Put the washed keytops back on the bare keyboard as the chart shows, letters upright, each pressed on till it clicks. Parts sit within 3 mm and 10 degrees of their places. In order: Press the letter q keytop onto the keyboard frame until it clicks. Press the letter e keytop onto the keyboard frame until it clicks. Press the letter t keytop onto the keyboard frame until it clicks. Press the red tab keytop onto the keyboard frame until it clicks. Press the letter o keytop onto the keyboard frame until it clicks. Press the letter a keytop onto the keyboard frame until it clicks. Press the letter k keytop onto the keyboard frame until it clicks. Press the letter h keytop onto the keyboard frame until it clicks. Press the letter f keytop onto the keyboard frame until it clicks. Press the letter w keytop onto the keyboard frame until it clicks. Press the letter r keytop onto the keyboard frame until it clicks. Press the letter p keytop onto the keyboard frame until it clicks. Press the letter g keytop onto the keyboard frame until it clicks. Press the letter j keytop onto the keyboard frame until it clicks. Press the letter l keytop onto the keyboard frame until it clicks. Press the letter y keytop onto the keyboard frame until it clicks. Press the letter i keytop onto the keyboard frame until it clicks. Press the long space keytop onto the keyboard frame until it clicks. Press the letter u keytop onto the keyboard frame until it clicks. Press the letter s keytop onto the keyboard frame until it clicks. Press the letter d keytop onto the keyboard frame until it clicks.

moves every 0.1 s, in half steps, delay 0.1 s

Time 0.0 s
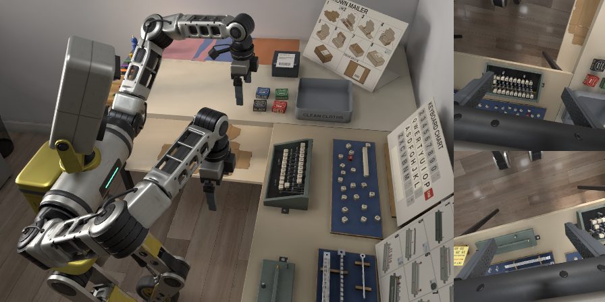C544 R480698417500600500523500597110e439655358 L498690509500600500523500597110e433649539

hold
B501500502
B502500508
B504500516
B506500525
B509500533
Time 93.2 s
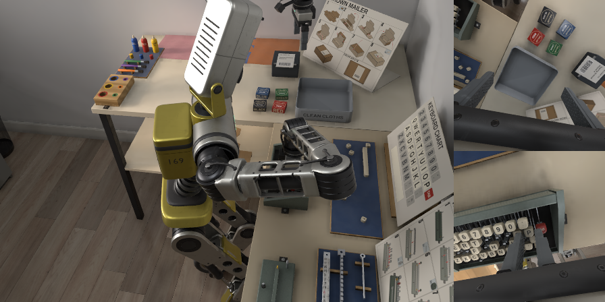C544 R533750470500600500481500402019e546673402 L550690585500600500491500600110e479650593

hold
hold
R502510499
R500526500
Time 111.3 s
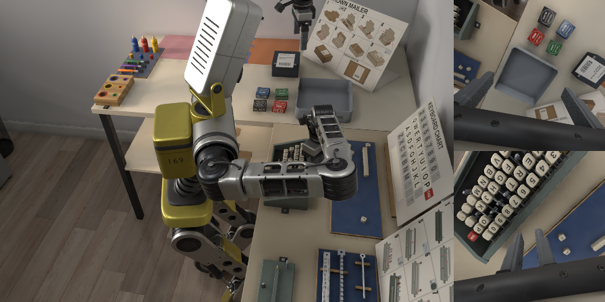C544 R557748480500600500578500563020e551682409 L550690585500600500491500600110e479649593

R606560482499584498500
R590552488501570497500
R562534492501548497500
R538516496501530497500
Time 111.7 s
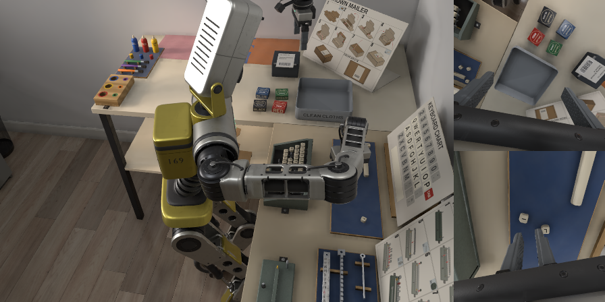C544 R580758476499600500600501505020e552688411 L550690585500600500491500600110e479649593

R519504499501514497500
hold
R498502501500500500500
hold
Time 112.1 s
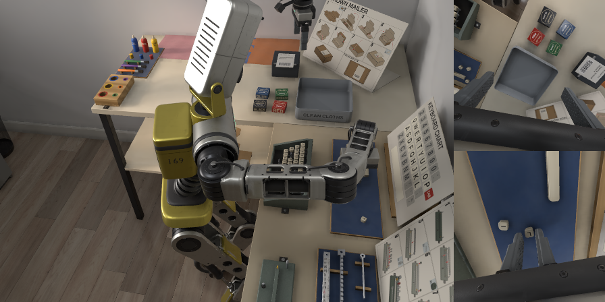C544 R585760475500600500600500491020e552690413 L550690585500600500491500600110e479649593

R498500501
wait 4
R500514500
R500526500
R500522500
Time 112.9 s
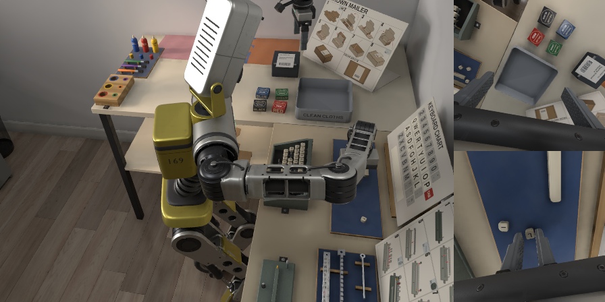C544 R585762476500600500600500491020e552690413 L550690585500600500491500600110e479649593

R501508502500500500480
hold
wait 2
R500498500
R500484500
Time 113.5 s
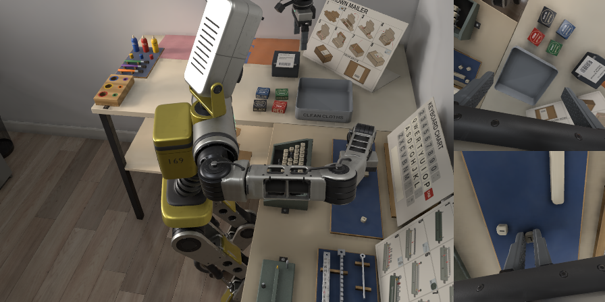C544 R585764476500600500600500491014e553692414 L550690585500600500491500600110e479649593

R497470499500498500500
R480470499500484500500
R458472499500468500500
R430458499500448500500
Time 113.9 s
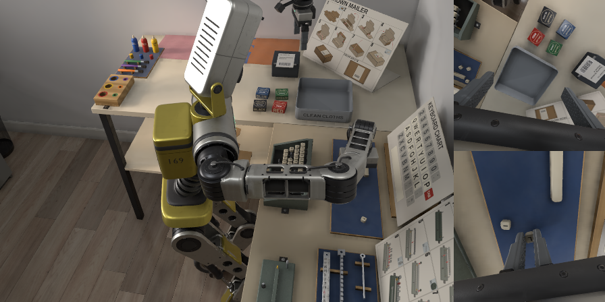C544 R583759476500600500600500496014e552689412 L550690585500600500491500600110e479649593

R407440497500430500500
R388440498498416501500
R378452497499408503500e487466477
R374474498499404503500
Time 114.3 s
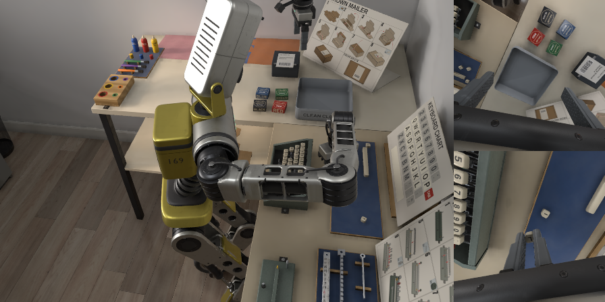C544 R565749475501600500591499542014e550683405 L550690585500600500491500600110e479649593

R375492496498404501500
R387506496498414501500
R407512497499428503500
R434516498499450503500
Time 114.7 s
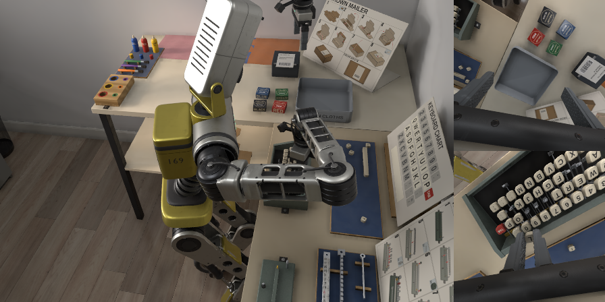C544 R539746475501600500544499590014e549680404 L550690585500600500491500600110e479649593

R458518499498468501500
R478526500500484500500
R494530502
R500522500
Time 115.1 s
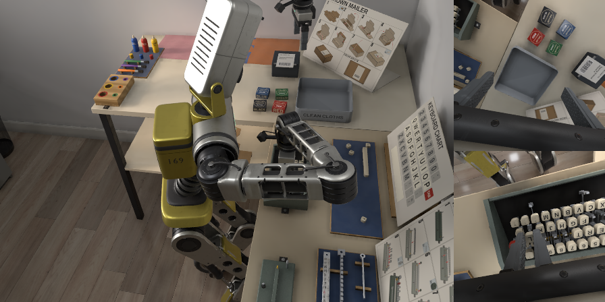C544 R529750474501600500518500598014e550682406 L550690585500600500491500600110e479649593

hold
hold
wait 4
R502500499
hold
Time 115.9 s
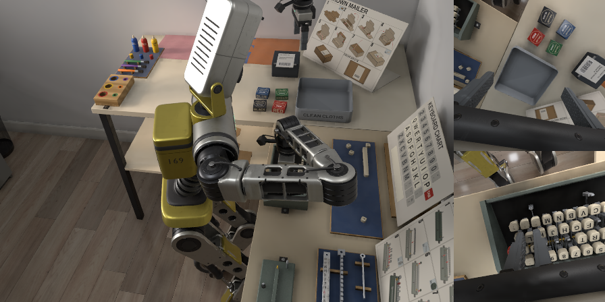C544 R529753474500600500518500598014e550684407 L550690585500600500491500600110e479649593

hold
hold
R501504502
R503508501
R502510499
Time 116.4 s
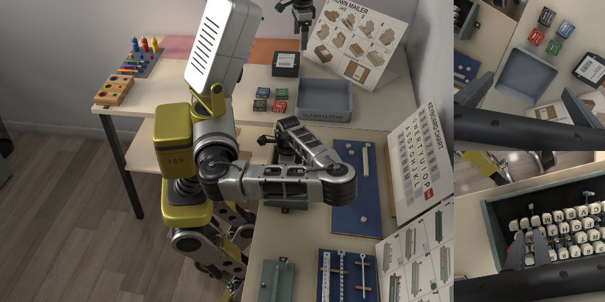C544 R529753474501600500518500598014e550684406 L550690585500600500491500600110e479649593

R502510499
hold
hold
R502506499500500500510
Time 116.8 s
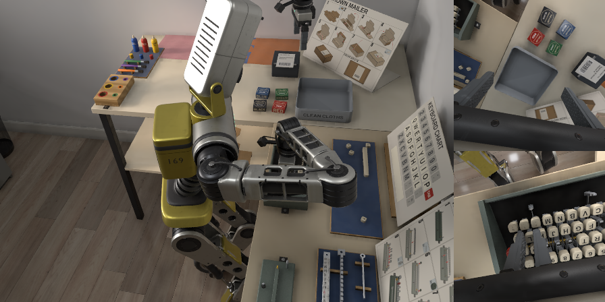C544 R529754474500600500518500598014e551685407 L550690585500600500491500600110e479649593

R502506499500500500505
hold
hold
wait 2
R501504502
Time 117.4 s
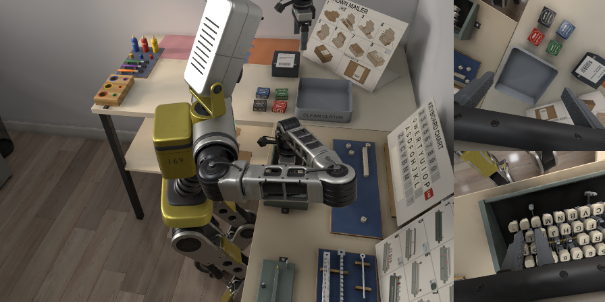C544 R529754474500600500518500598018e550685406 L550690585500600500491500600110e479649593

R501498502
R501492502
R500490500
hold
hold
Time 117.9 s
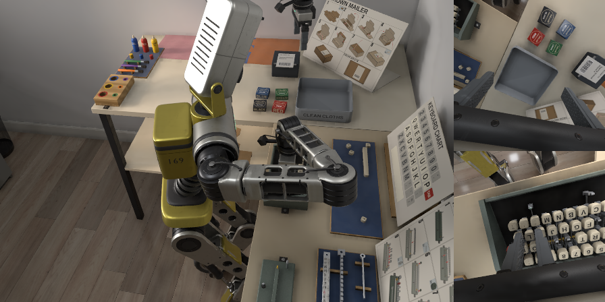C544 R530753474500600500518500598019e550684407 L550690585500600500491500600110e479649593

R500498500500500500481
hold
R500500500
Re498490501
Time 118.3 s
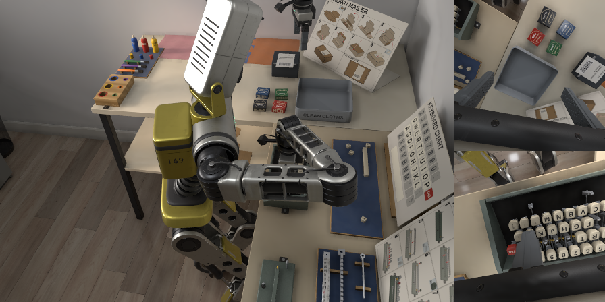C544 R530752474500600500518500598000e550684406 L550690585500600500491500600110e479649593

R500504500
R500516500
R500530500
R500524500
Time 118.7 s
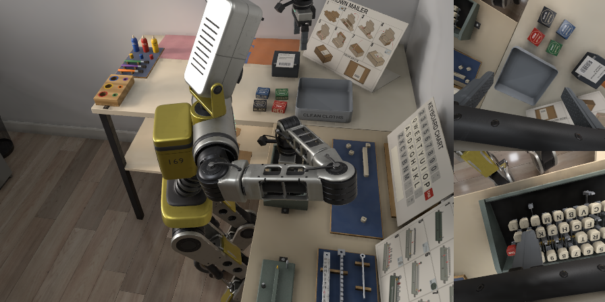C544 R530754474500600500518500598000e550684407 L550690585500600500491500600110e479650593

hold
hold
hold
R500498500
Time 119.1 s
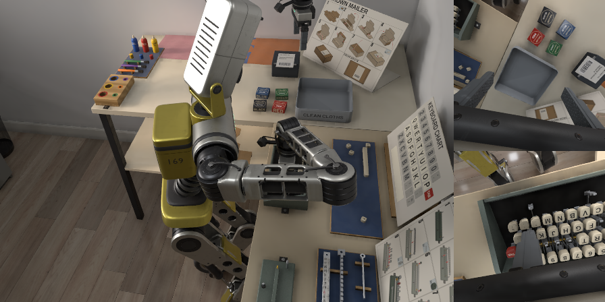C544 R530754474501600500518500598000e550684407 L549690585500600500491500600110e479650593

R503478498501502502520
R516466492500504500500
R532470479500508500500
R556480465500514500500
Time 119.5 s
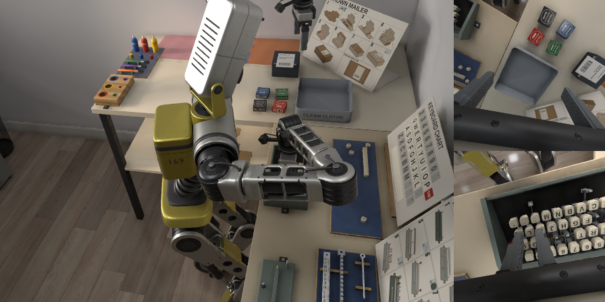C544 R531750474500600500520500598020e550682405 L550690585500600500491500600110e479650593

R577490454500518500500
R591496445500522500500
R597500440500524500500
R601510438500524500500
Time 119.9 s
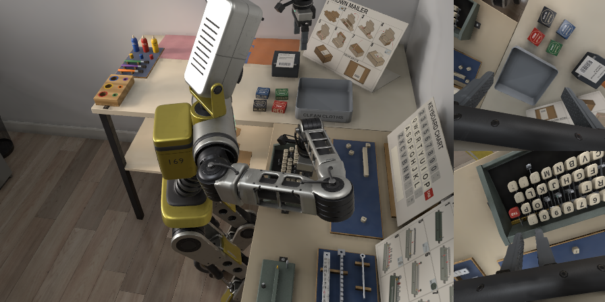C544 R546747464500600500532500595020e545683393 L550690585500600500491500600110e479650593

R601524438500524500500e483514468
R602542440499526498500
R600552441499524498500
R589550446499522498500
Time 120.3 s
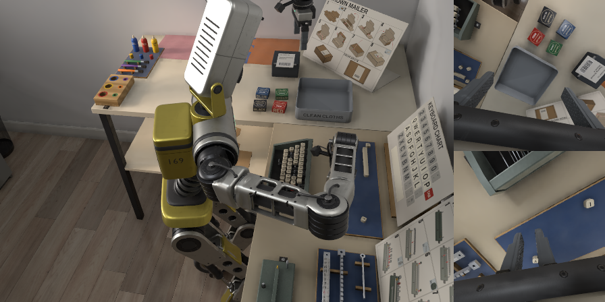C544 R567752451500600500549500587020e541686385 L550690585500600500491500600110e479649593

R576536455499518498500
R554520469499512498500
R531508482499508498500
R514502493
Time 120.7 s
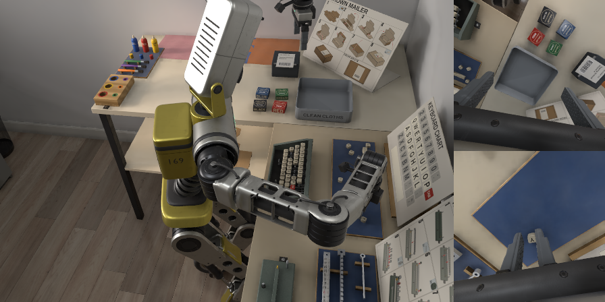C544 R583760441500600500560500580020e542691384 L550690585500600500491500600110e479649593

hold
hold
hold
hold
R500514500
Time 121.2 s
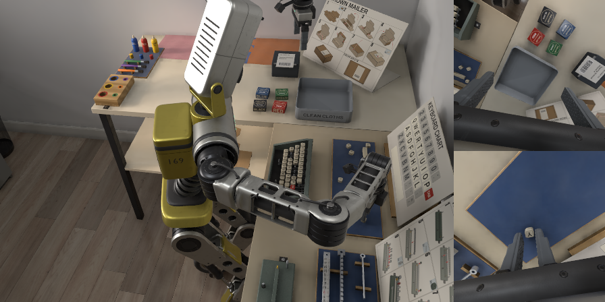C544 R585760440500600499561500579020e542691385 L550690585500600500491500600110e479649593

R500526500
R500522500
R500508500502502499480
hold
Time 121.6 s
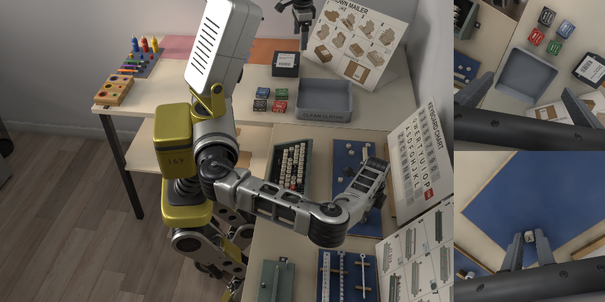C544 R585764440500600500561500579020e542693385 L550690585500600500491500600110e479649593

hold
hold
R500498500
R500484500
R498470504500498500500
